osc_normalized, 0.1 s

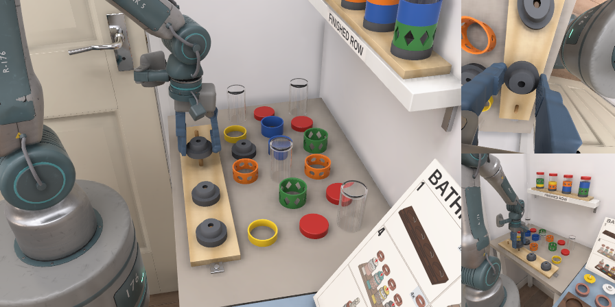R 254 204 65, -10 -3 -99, -96 -26 10, 55. Camera 509 -570 639, -16 79 -59, 99 16 -5

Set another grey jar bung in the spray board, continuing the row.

[-0.001, 0.000, -0.013, 0.000, 0.000, 0.000, -0.10]
